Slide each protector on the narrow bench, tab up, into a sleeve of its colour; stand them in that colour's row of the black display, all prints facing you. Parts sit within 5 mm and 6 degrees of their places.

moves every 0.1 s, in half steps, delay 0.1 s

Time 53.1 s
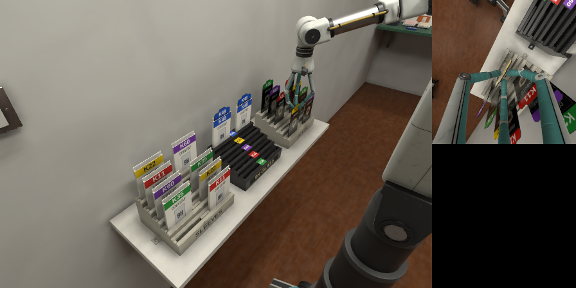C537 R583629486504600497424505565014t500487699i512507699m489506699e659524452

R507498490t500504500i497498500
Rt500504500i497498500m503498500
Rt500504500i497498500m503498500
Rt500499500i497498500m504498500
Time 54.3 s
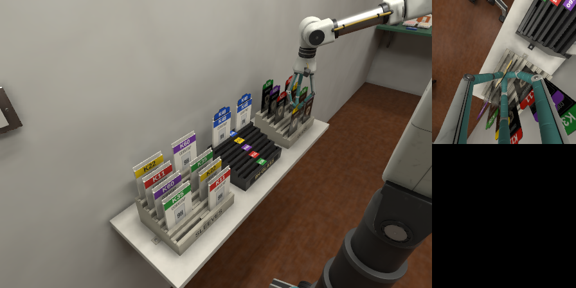C537 R584628485502600498424503565000t500493699i505503698m496503699e662523451

R501440496
R499430494
R493412490
R481394478
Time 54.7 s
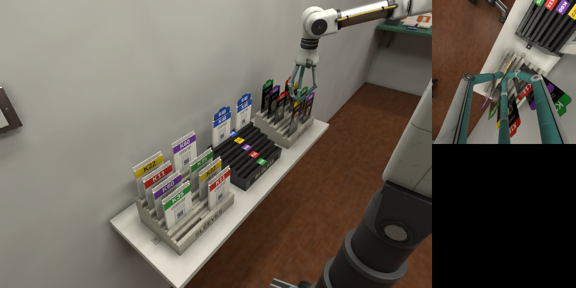C537 R584617485502600498424502565000t500493699i505503698m496503699e664521449

R463388460501500498500
R443396437
R424412418
R411430405502500497500
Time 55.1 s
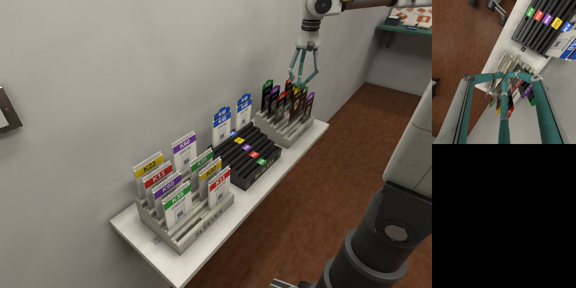C537 R576600477502600499424502565000t500493699i505503698m496503699e662520451

R404444398504500498500
R402456394504500498500
R402464391504500498500
R402468391
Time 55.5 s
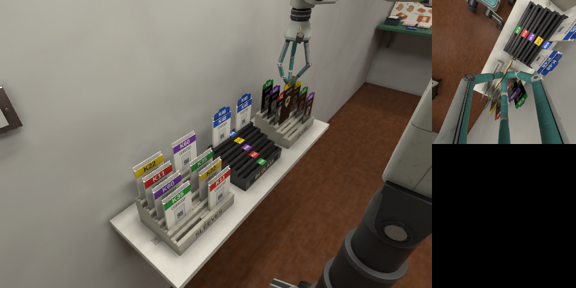C537 R561593461503600501424502565000t500493699i505503698m496503699e650519456

R399470391504500498500
R400472390
R399474389504500498500
R399474389
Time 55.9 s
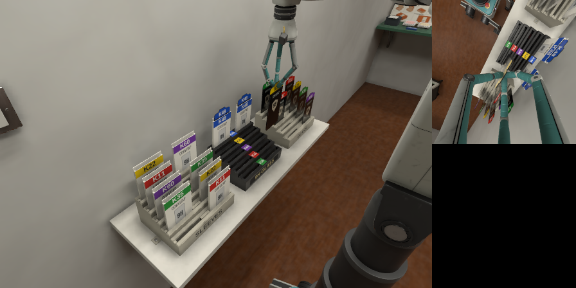C537 R547589446504600503424501565000t500493699i505503698m496503699e630519462

R399472389504500498500
R400472390
R400472390504498498500
R400474390e360420480
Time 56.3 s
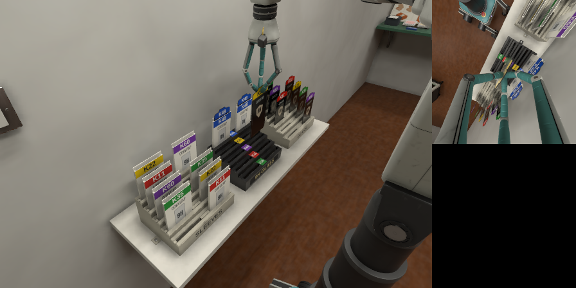C537 R531585429506600505424501565000t500493699i505503698m496503699e606518463

R400474390e363412469
R399472391503500500500
R400476390
R399480391
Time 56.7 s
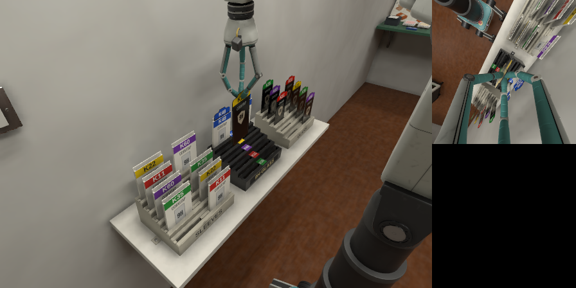C537 R515581412507599507423501564000t500493699i505503698m496503699e582506457

R403488397
R412498404
R431510423
R453522447
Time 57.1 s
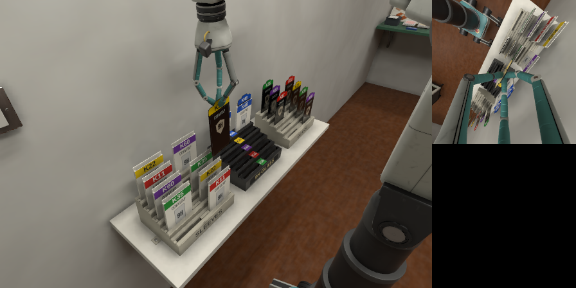C537 R499580396507599508423501564000t500493699i505503698m496503699e563505448

R476524469
R491516486
hold
hold
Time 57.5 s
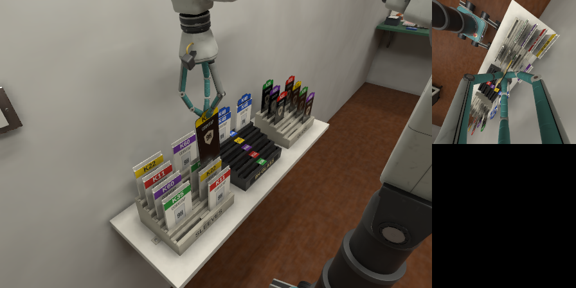C537 R495583391507600507423501564000t500493699i505503698m496503699e559507445

hold
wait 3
R501500496
hold
hold
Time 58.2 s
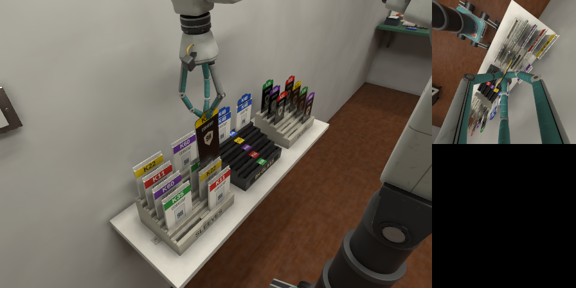C537 R495583391507600507423500564000t500493699i505503698m496503699e560507446

R501500496501500498500
R502504497500500497500
R502508497
R501512496
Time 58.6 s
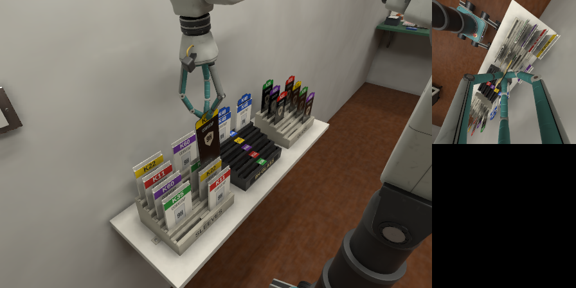C537 R495584391508599507423501564000t500493699i505503698m496503699e559508445

R498512499
R496510499
R493510502
R493508502
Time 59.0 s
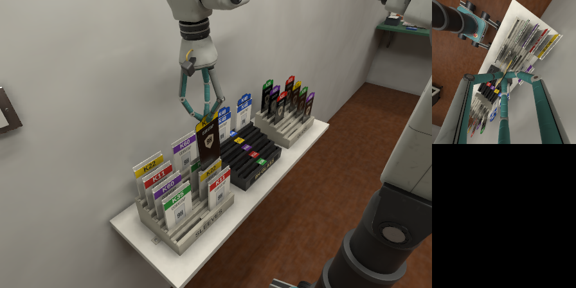C537 R495586391508599507423502564000t500493699i505503698m496503699e559509445

R494510501
R495510496500500500500
R496510492
R494510491e495500496
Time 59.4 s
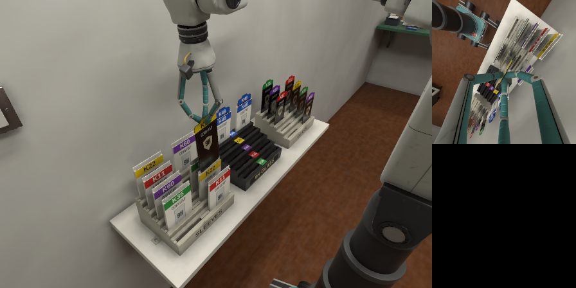C537 R494588392508599507423502564000t500493699i505503698m496503699e558510445

R496512489
R499512492
R499510494
hold
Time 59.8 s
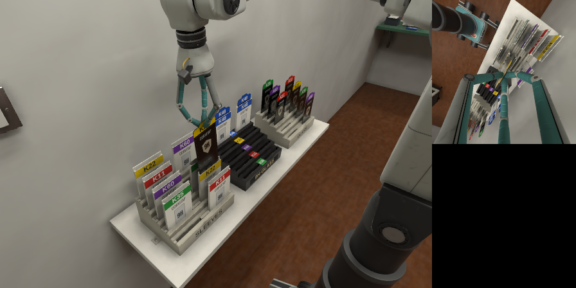C537 R493590391508599507423502564000t500493699i505503698m496503699e557510444

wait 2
R501498496
hold
R502500497
R509512504495500504500
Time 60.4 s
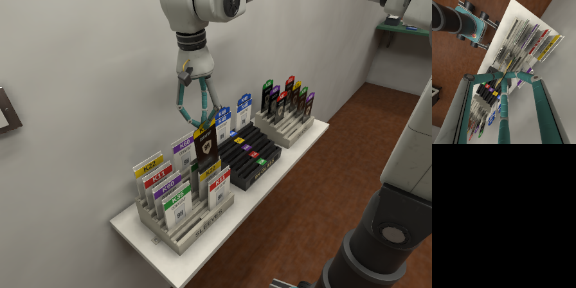C537 R493591391508599507423502564000t500493699i505503698m496503699e557510444

R516526512490500507500
R523546520487500510500
R525564524487500510500
R518590516491500508500
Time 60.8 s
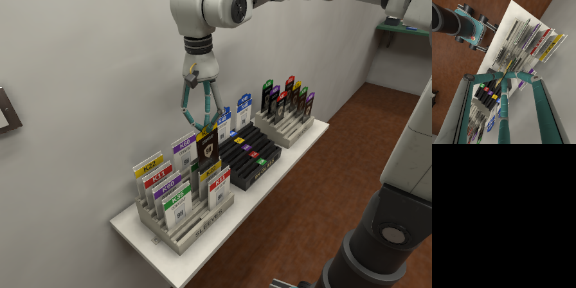C537 R496599394503600500423502564000t500493699i505503698m496503699e564516450

R510612507
R503620500e509568502
R501616496e501560496
R501592496e499548494
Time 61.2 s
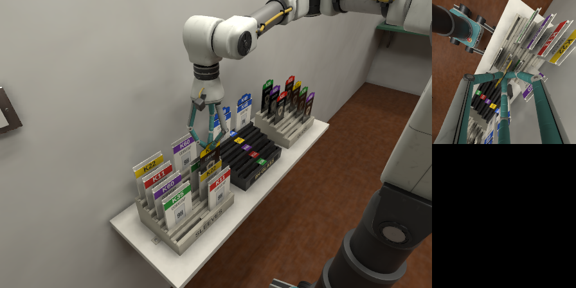C537 R497617394502600498423503564000t500493699i505503698m496503699e567526450

R502570497t500510496i488493495m512492494
R501540498t500503499i496498499m504497499
R501522498t500499500i501500500m499500500
Rt500499500i501500500m499501500
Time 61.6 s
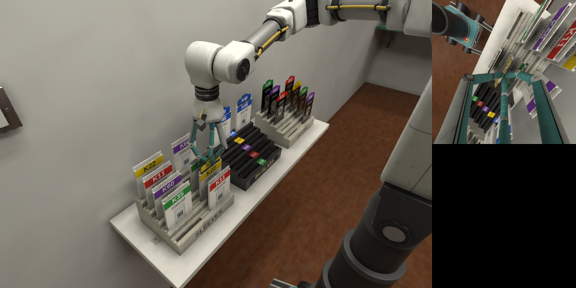C537 R497624394502600498423502564001t500492699i506504699m495504700e566531450

Rt500499500i501501500m499501500
Rt500498500i502501500m498501500
Rt500494500i505502500m494503500
Rt500492500i507503500m492504500
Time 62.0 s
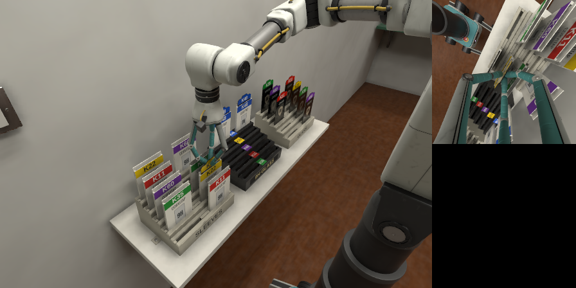C537 R497625394502600499423502564008t500488699i508505699m492506699e567532450

Rt500495500m493503500
Ri504502500
R500498497502500501500
R498502499503500502500
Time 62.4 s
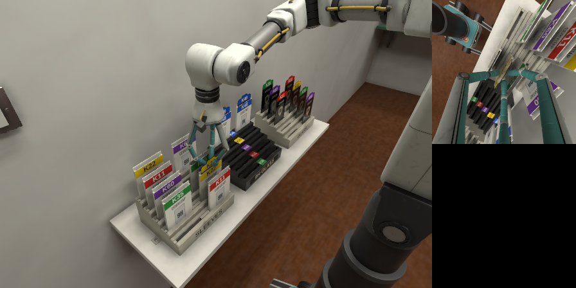C537 R497625394501600499423502564021t500483699i515508699m486509700e567532450

R498514499
R500526497
R501534496
R501534496t500503500i499499501m502498500
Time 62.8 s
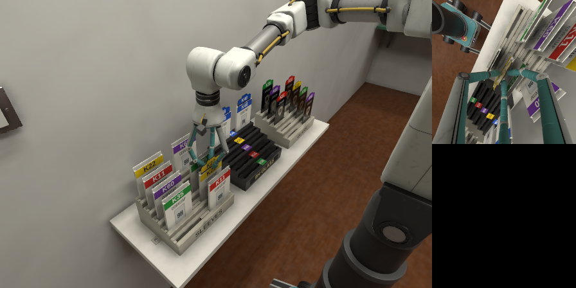C537 R497628395501600500423501564021t500483699i515509699m486509700e566534449

R501524496t500505500i497498501m504497500
R501514496t500505500i496498500m504497500
Rt500505500i495497500m505498500
Rt500501500i495497500m501500500
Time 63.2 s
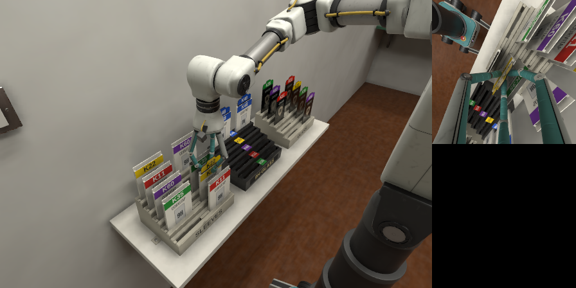C537 R497632394501600500423501564011t500488700i511507700m490506700e566536449

Ri495497500
Rt500499500i494496500
Ri494496500
R501498498t500502499i497498498m502499499
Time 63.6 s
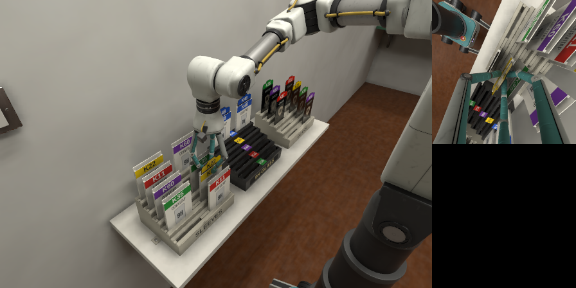C537 R497632394500600500423500564009t500487700i506504701m490506700e566536449

Rt500508498i493495496m508495497
Rt500513495i487491492m514491494
Rt500515494i484489492m515490493
R500496497m513491494
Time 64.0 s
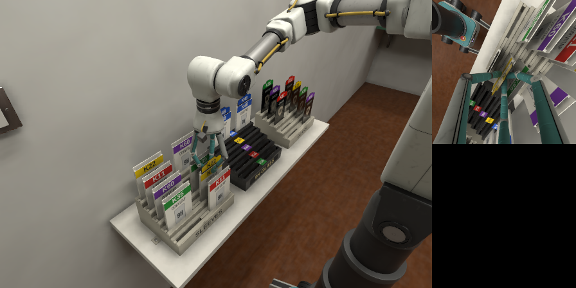C537 R497632394500600500423501564003t500490699i503504699m494504698e566536449

R500484497i485488492m513491494
R500468497
R500454497i486488493
R501446496
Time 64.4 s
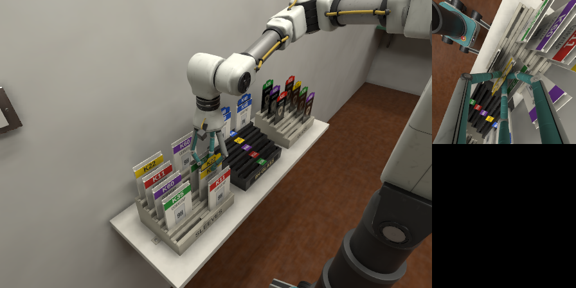C537 R497628394500600500423500564002t500490699i503504699m494504698e567534449

R500436497
R501424498e506454509
R502404501e507442510
R503384502e510432510
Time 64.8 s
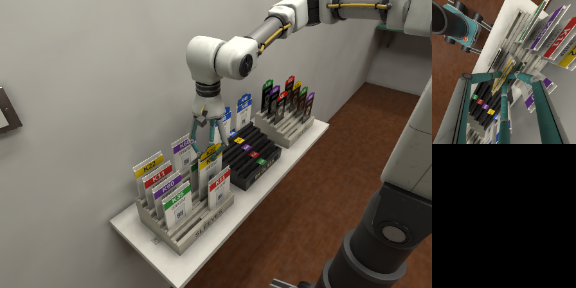C537 R497617395500600500423500564002t500490699i503504699m494504698e567528451

R506368509501500498500e513424512
R509360514
R517362530502500497500
R523368545
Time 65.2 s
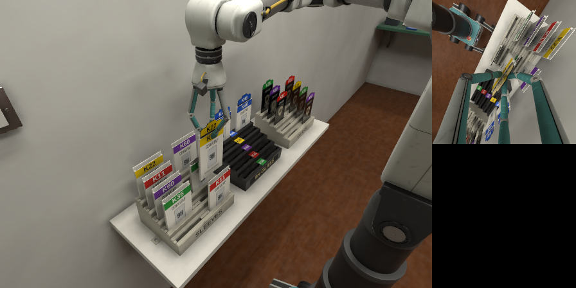C537 R498596398500600500423500564002t500490699i503504699m494504698e570516453

R537390568502500494500
R548418589
R557458608502502494500i487487493m514491494e595476534
R562494617
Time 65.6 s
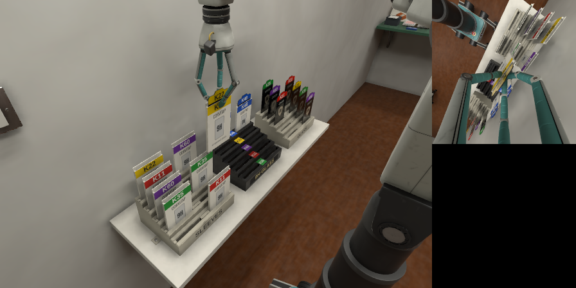C537 R504581411502600501423501564002t500490699i503504699m494504698e581508457

R563524620504500495500
R562542617504500495500
R561550616
R561554616504500495500
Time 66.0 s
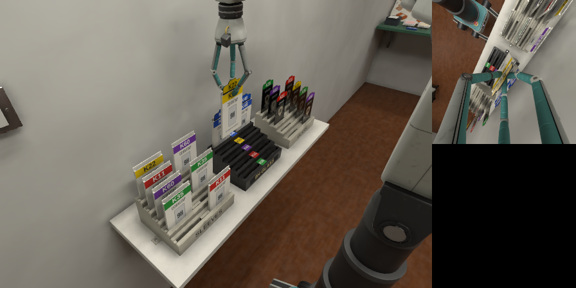C537 R514587430505600502424502565002t500489699i503504699m495504698e597511461

R561556616
R562560614e581528509
R561562611e579524505
R561564609
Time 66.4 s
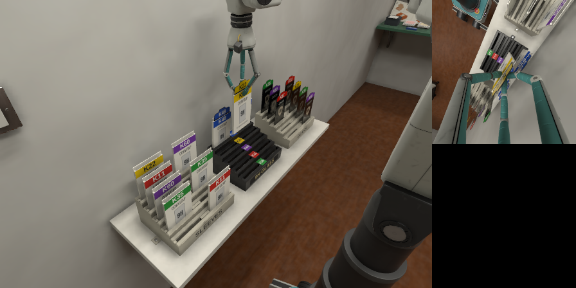C537 R524596449506600503424503564002t500489699i503504699m495504698e610516463

R555566597503500500500
R546564582
R531558556
R519546532
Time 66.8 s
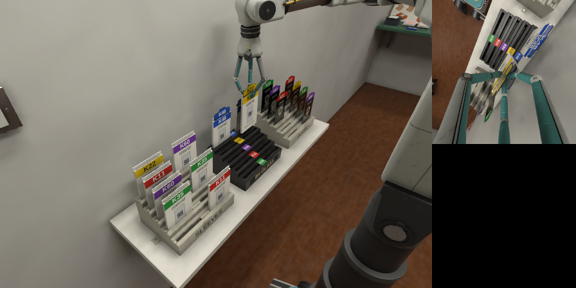C537 R532608465506600503424503565002t500489699i503504699m495504698e618520463

R510530513
hold
hold
hold
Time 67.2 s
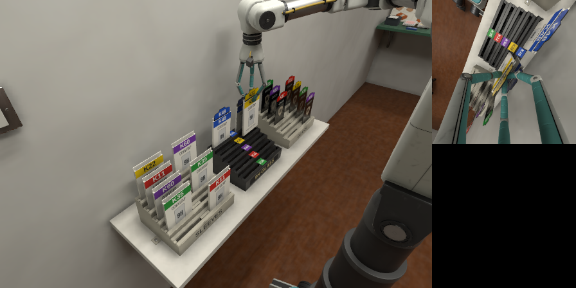C537 R533611466506600504424502565002t500489699i503504699m495504698e619522463

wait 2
R498500496501498498500
R496504495503496500500
R496510495
R499512494
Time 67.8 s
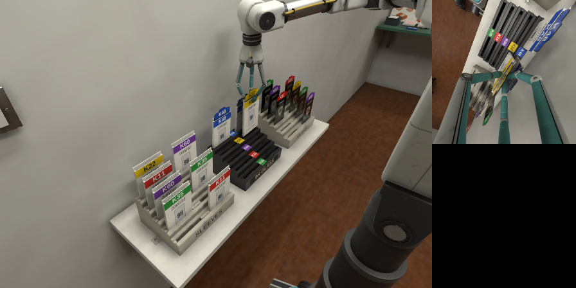C537 R533612466507600505423502563002t500489699i503504699m495504698e618522463

R499510494
R498510493
R496508492
R496510492
